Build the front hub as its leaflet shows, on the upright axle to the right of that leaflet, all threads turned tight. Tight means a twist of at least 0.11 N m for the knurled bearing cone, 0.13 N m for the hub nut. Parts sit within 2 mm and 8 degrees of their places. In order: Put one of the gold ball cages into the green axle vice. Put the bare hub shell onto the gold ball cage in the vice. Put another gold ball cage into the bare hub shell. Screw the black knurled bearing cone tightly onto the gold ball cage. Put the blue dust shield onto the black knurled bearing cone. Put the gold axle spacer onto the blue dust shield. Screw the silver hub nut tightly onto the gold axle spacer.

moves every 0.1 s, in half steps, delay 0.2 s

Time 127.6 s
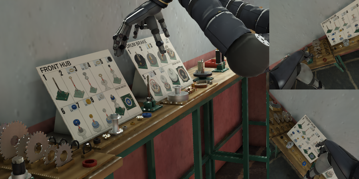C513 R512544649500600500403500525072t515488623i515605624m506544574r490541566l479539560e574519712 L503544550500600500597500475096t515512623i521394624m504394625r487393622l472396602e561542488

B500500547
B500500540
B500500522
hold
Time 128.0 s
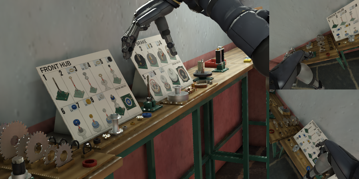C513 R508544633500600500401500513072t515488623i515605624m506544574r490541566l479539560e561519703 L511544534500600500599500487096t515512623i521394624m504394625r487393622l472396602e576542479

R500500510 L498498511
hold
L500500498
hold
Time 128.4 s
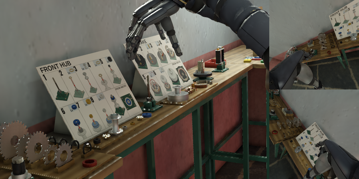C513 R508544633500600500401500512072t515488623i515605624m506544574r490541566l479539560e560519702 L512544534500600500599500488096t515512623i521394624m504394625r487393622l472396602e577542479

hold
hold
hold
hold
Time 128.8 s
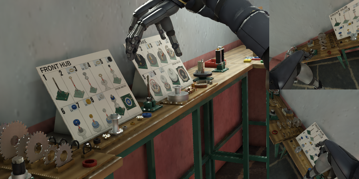C513 R508544632500600500401500512072t515488623i515605624m506544574r490541566l479539560e560519702 L512544533500600500599500488096t515512623i521394624m504394625r487393622l472396602e577542479

hold
hold
hold
hold
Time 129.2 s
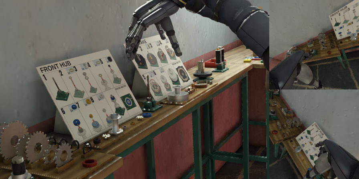C513 R508544632500600500401500512072t515488623i515605624m506544574r490541566l479539560e560519702 L512544533500600500599500488096t515512623i521394624m504394625r487393622l472396602e577542479

hold
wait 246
R498522511496500501500t500505502i500490502
R495546524492500502500t500512502i500483502
R492570537488502501500t500511501i500484501
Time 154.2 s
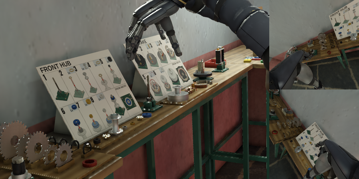C513 R508545633500600500401500512072t515488623i515605624m506544574r490540566l479539560e560519702 L512544533500600500599500488096t515512623i521394624m504394625r487393622l472396602e577542479

R490582544486502501500t500512500i500489500
R491592547486502501500t500509500i500489500
R491594547486502503500t500511500i500488500
R490592546484502504500t500512500i500495500
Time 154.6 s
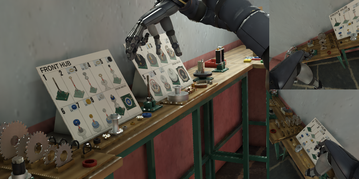C513 R506563641499599490401500513046t515503625i515585626m506544574r490540566l479539560e564533715 L512544533500600500599500488096t515512623i521394624m504394625r487393622l472396602e577542479

R490592546484502502500t500510500i500495500
R489594548484502502500t500500499i500496500
R489594548484502504500t500507499i501486498m500500498r500500498l500501498
R491592547484502504500t500503500i500499500m499500500r500499500l500501500
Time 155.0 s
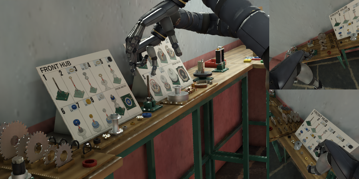C513 R503583651497598478401500515031t515514625i515576626m506544574r490540566l479539560e572547726 L512544533500600500599500488096t515512623i521394624m504394625r487393622l472396602e577542479

R491592547486502501500t500504500m500500501
R490592546486502501500m500500501r500500501l500500501
R491588541486502503500
R495574530490500502500
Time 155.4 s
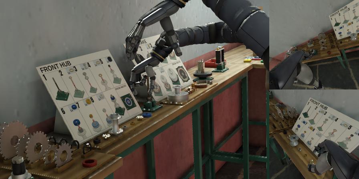C513 R501602660495595468401500516027t515518624i515575626m506544574r490540566l479540560e582558733 L512544533500600500599500488096t515512623i521394624m504394625r487393622l472396602e577542479

R496554517494500501500
R499528504
R500510500
hold
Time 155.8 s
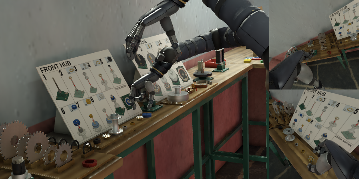C513 R500614664494593463401500516027t515518624i515575626m506544574r490540566l478540560e586563734 L512544533500600500599500488096t515512623i521394624m504394625r487393622l472396602e577542479

hold
R492516502500498500500
R486532501500494500500
R488536501e492508494
R494528499e495502497
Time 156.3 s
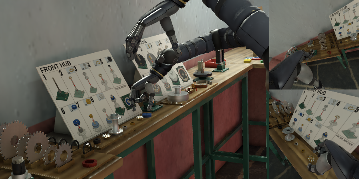C513 R499617665494593463401500515027t515518624i515575626m506544574r490540566l478540560e585564734 L512544533500600500599500488096t515512623i521394624m504394625r487393622l472396602e577542479

R498520500e498502499
R500512500e500506498
R500508502
hold
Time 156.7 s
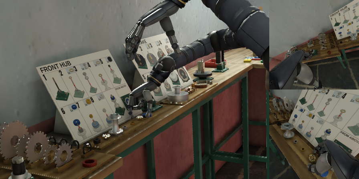C513 R498622664495593463401500514027t515518624i515575626m506544574r490540566l478540560e584565733 L512544533500600500599500488096t515512623i521394624m504394625r487393622l472396602e577542479

hold
hold
Rt500505500i500495500
R501498498
Rt500505500i500494500
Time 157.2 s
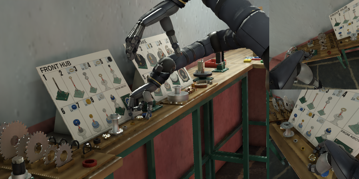C513 R498623665495593463401500514027t515518624i515575626m506544574r490540566l478540560e584566733 L512544533500600500599500488096t515512623i521394624m504394625r487393622l472396602e577542479

Rt500504500i500494500
R500500500t500503500i500494500
Rt500503500i500494500
Rt500503500i500494500
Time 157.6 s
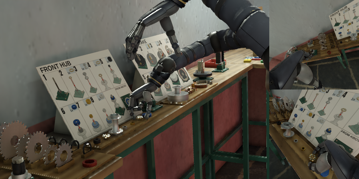C513 R498623664495593463401500514017t515523624i515568626m506544574r490540566l478540560e584566733 L512544533500600500599500488096t515512623i521394624m504394625r487393622l472396602e577542479

Rt499504500i499498499
Ri500499499
Rt499500500i500497499
Rt500503499i501492499r500500499
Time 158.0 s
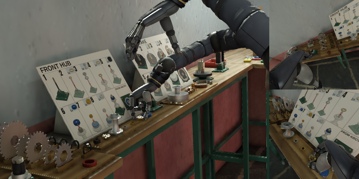C513 R498623664495593463401500514013t515526624i515565626m506544574r490540566l478540560e584566733 L512544533500600500599500488096t515512623i521394624m504394625r487393622l472396602e577542479

Rt501508498i502488497m500500497r500500497l500500498
Rt501511497i502485496l501500497
Rm500500497r500500497
Ri502487496m500500497r500500497l501501497
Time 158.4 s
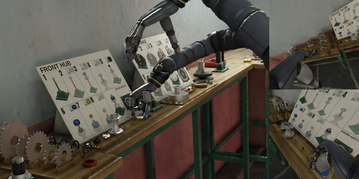C513 R498623664495593463401500514012t515527624i515564626m506544574r490540565l478540559e584566733 L512544533500600500599500488096t515512623i521394624m504394625r487393622l472396602e577542479

Rm500500497r500500497
Rt501510498m500500497r500500497l500500498
Rm500500497r500500497l500500498
hold
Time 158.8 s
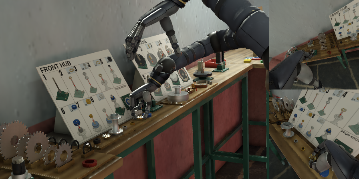C513 R498623664495593463401500514011t515528624i516563626m506544569r490540561l479540555e584566733 L512544533500600500599500488096t515512623i521394624m504394625r487393622l472396602e577542479

R502492500m500500497r500501497l500501498
R502478500
R505460511m500500497l500501498
R508446533
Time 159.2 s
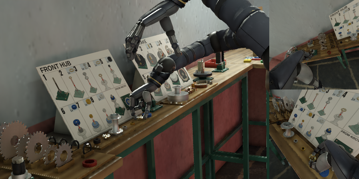C513 R498623664495593463401500514011t515528624i516563626m506544567r490540558l479541553e584565733 L512544533500600500599500488096t515512623i521394624m504394625r487393622l472396602e577542479

R511438555t502511497m500501498r499501499
R515434572
R519432580
R520430582r500502499
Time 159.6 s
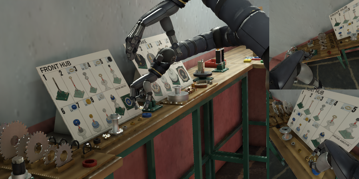C513 R500611673495593463401500514012t515527624i516563625m507545563r490541557l478542551e592558738 L512544533500600500599500488096t515512623i521394624m504394625r487393622l472396602e577542479

R519430580
R520430582
R520438584
R520452586
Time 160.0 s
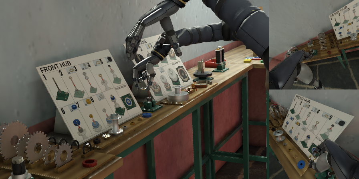C513 R503598688495593463401500514012t516527624i516563625m507545563r490543556l478542551e601554742 L512544533500600500599500488096t515512623i521394624m504394625r487393622l472396602e577542479

R519474578
R513496563
R507510539
R504508516
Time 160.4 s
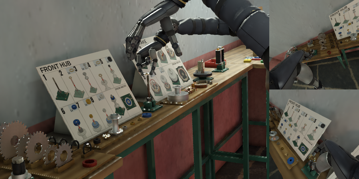C513 R508587707495593463401500514012t516527624i516563625m507545563r490543556l478542551e612551746 L512544533500600500599500488096t515512623i521394624m504394625r487393622l472396602e577542479

hold
hold
R500500500
R498502500
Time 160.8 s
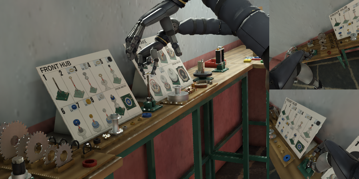C513 R509589710495593463401500514012t516527624i516563625m507545563r490543556l478542551e613551746 L512544533500600500599500488096t515512623i521394624m504394625r487393622l472396602e577542479

R496504501
R498508499
R500512498
R500518498
R500524500
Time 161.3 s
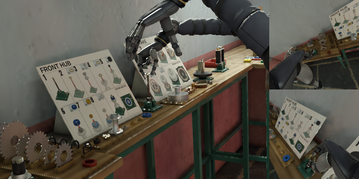C513 R508590710495593463401500514012t516527624i516563625m507545563r490543556l478542551e613552746 L512544533500600500599500488096t515512623i521394624m504394625r487393622l472396602e577542479

R500536500
R500554500
R500566500
R500568500
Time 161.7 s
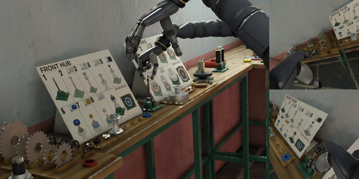C513 R508596710495593463401500514012t516527624i516563625m507545563r490543556l478542551e613553746 L512544533500600500599500488096t515512623i521394624m504394625r487393622l472396602e577542479

R500562500e496506499
R502556500
R500540502
R500526502
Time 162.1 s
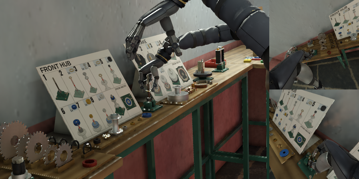C513 R508610710495593463401500514012t516527624i516563625m507545563r490543556l478542551e612555745 L512544533500600500599500488096t515512623i521394624m504394625r487393622l472396602e577542479

R500512500
Ri501489497
hold
hold
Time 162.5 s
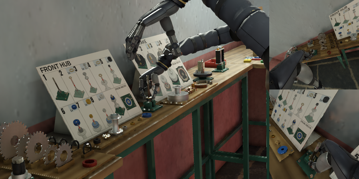C513 R508615710495593463401500514012t516527624i516563625m507545563r490543556l478542551e611556745 L512544533500600500599500488096t515512623i521394624m504394625r487393622l472396602e577542479

Rt500506499i501494499
R500498500t500499500i501500500
R500496500t500498500i500501500
R500494500t500497500i500502500
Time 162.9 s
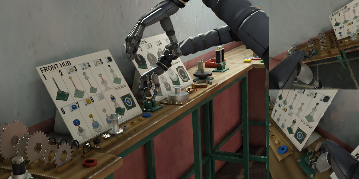C513 R508615710495593463401500514012t516527624i515563626m507545563r490543556l478542551e611556745 L512544533500600500599500488096t515512623i521394624m504394625r487393622l472396602e577542479

R500478500t500496500i500503500
R500458500t500493500i500509499m500500502r500499502l500499502
R500436500i500509499m500500504r500496503l500499504
R500422500t499497500m500500506r500499505l500499503
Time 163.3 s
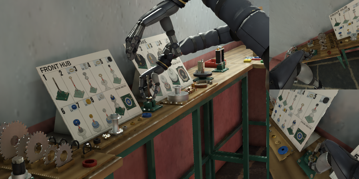C513 R508612710495593463401500514017t516523624i516566626m507545563r490543556l478542551e612555745 L512544533500600500599500488096t515512623i521394624m504394625r487393622l472396602e577542479

R500416500m500500506r500499503l501499505
R502422500m500500506r500501505
R500440500m500499505r500499505l501499504
R500458500r500499505
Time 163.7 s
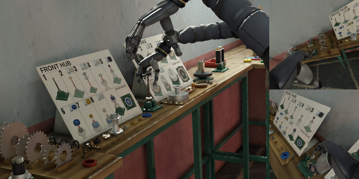C513 R508596710495593463401500514026t515519624i515574625m507545570r490541561l478540556e613552746 L512544533500600500599500488096t515512623i521394624m504394625r487393622l472396602e577542479

R500480500m500499502r500500502
Rr500500501l500500501
R500500500
hold
